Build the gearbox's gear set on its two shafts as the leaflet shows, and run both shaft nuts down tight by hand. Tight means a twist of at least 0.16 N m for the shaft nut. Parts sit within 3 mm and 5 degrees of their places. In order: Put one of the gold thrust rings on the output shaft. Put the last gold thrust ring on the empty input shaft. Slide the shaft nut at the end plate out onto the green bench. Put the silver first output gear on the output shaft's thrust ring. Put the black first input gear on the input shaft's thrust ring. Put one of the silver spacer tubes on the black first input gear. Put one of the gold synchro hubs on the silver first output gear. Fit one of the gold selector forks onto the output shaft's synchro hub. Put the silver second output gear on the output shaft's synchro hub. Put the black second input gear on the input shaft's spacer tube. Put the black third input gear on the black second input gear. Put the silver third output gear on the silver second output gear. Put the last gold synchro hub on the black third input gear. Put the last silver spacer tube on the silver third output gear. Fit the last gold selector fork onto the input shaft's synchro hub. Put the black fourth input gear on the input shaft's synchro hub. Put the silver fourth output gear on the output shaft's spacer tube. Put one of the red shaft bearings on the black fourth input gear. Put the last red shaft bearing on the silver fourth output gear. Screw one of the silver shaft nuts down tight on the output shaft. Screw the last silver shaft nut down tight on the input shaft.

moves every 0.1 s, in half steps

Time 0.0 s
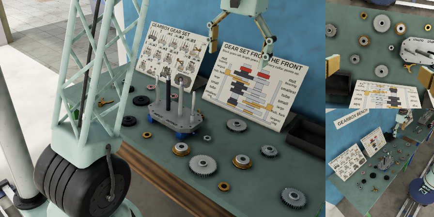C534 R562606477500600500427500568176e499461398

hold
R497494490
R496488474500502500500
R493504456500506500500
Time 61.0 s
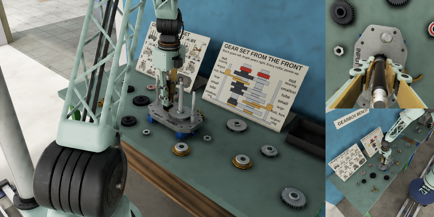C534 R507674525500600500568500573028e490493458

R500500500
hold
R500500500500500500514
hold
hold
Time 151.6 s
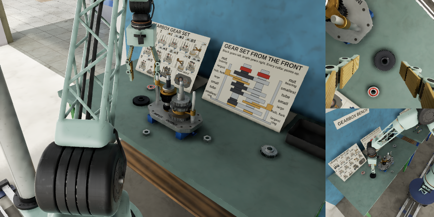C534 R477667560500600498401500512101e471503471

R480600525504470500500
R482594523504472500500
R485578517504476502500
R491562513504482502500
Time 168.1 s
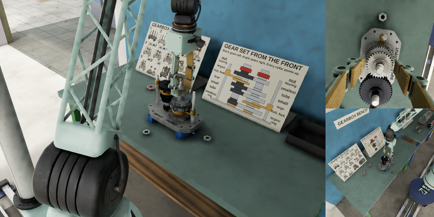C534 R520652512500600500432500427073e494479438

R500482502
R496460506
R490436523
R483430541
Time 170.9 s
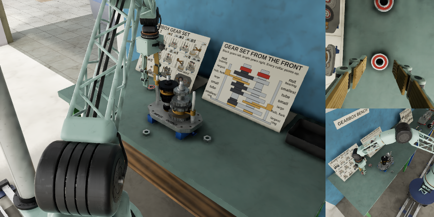C534 R485689598500600499432500427067e475544497

hold
hold
R502518500
R502536500
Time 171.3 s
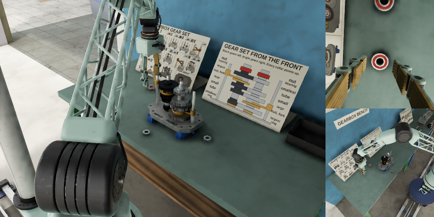C534 R485690598500600500432500427067e476544497

R500540500
R500524500
R500510500
hold
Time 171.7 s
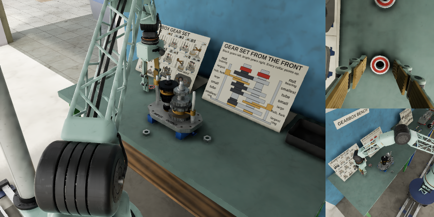C534 R485696598500600500432500427067e476547499

hold
R500500500500500500469
hold
hold
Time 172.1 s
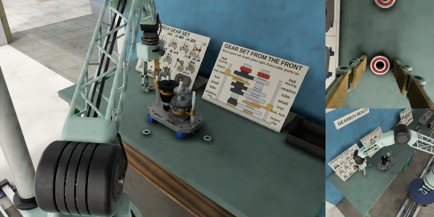C534 R485696598500600500432500427066e476547499

hold
hold
hold
hold
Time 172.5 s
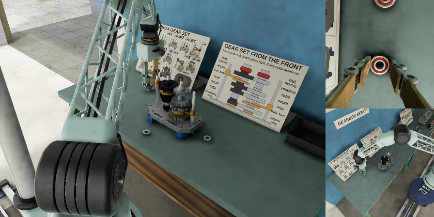C534 R485696598500600500432500427045e476547499

hold
R500480496
R501458492
R506430478
R511420461
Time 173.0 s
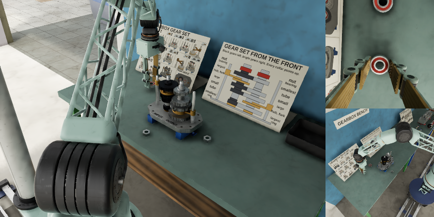C534 R485689596500600501432501427045e476540496

R516414443
R521416432
R523422424
R523422422
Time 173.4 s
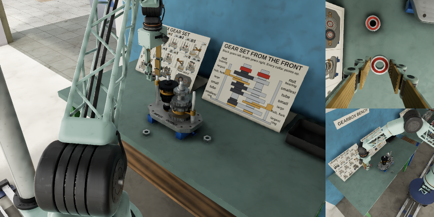C534 R489671582500600503432502427045e478520484

R525424420
R525422420
R525422420
R525424422
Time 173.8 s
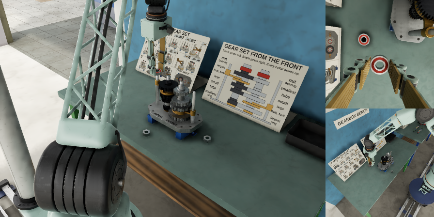C534 R494655565500600503432502427045e480502469

R525426422
R525428420
R524432414
R528442412
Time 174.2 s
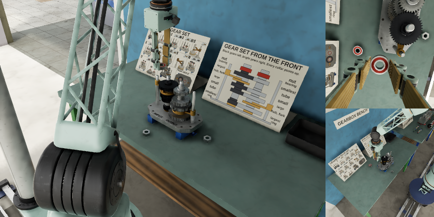C534 R499640548500600502432502427045e482487452

R528460410
R528476410
R525492422
R520502439
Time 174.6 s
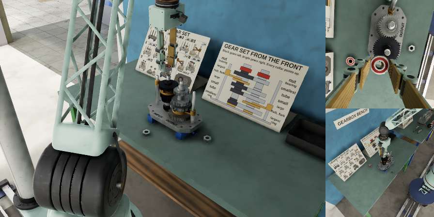C534 R505635530500600502432501427045e483477438

R511508461
R506510478
hold
R502502498
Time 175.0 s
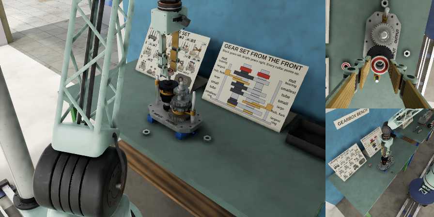C534 R507636525500600500432500427045e484476436

R500500500
hold
R500502500
R500510500
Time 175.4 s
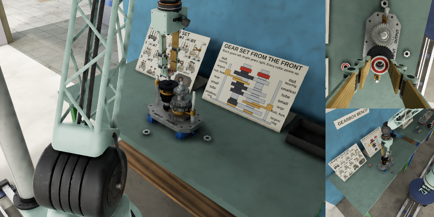C534 R507637525500600500432500427045e484476437

R500520500
R500526500
R500528500
R500528500
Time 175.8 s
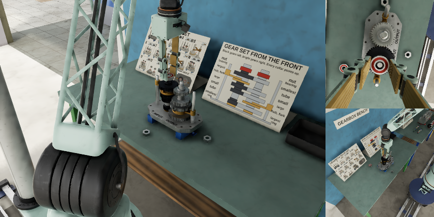C534 R507642525500600500432500427045e485478440

R500526498
R500520500
R500514500
hold
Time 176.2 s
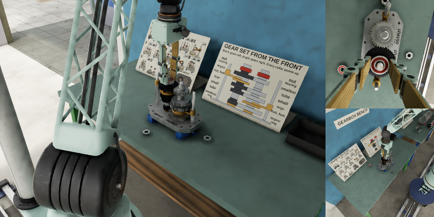C534 R507646524500600500432500427045e486480442

R500502500
hold
hold
R500500500500500500514
R500500500500500500513
